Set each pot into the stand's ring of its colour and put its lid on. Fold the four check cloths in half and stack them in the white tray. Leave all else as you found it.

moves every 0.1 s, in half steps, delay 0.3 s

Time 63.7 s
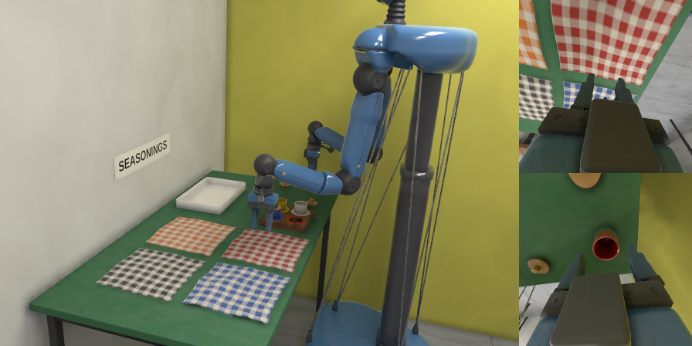C518 R575680811500600500529500596078e631633755 L511671628500600500596500471040e586632651

R502530500
R502534500500502500500
R500530500
R500522500
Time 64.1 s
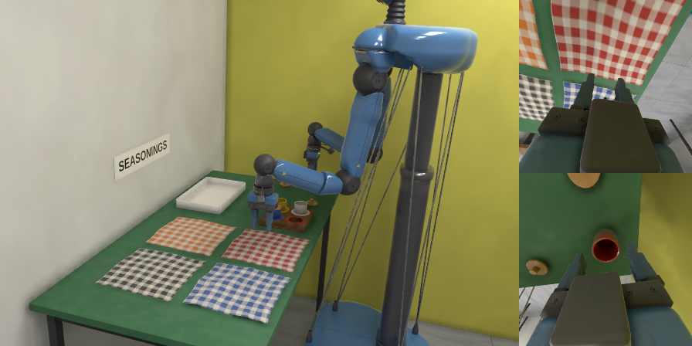C518 R575683811500600500529500596078e631633755 L511671628500600500596500471040e586632651

R500512500
hold
hold
R500498500500500500493
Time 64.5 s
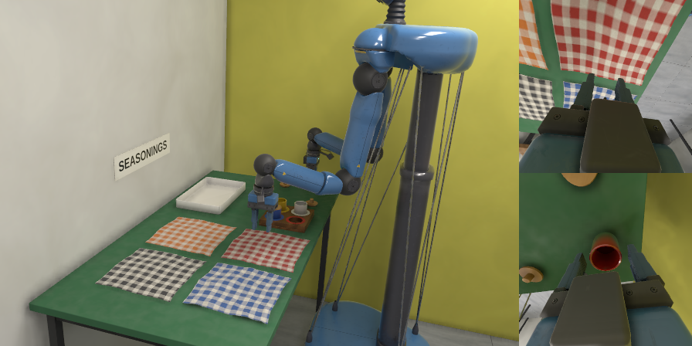C518 R575689811500600500530500595078e631633754 L511671628500600500596500471040e586632651

hold
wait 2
R500500500500500500493
hold
R500500500500500500493
